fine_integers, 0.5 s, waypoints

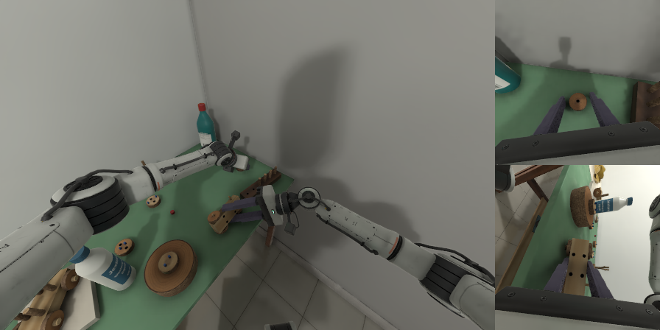R 450 24 763, 14 92 -37, 26 33 91, 43. L 703 -30 740, 58 -27 -77, -42 -91 0, 61. Base. Head -6 43. Camera 152 -8 1257, 73 -7 -68, -10 -100 0
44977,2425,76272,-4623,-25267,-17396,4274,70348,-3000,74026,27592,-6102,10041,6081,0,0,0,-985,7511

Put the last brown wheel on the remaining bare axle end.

44960,2451,76196,-4612,-25317,-17345,3266,70316,-3009,74088,27588,-6097,10038,3325,-27,-4,3,-990,7511
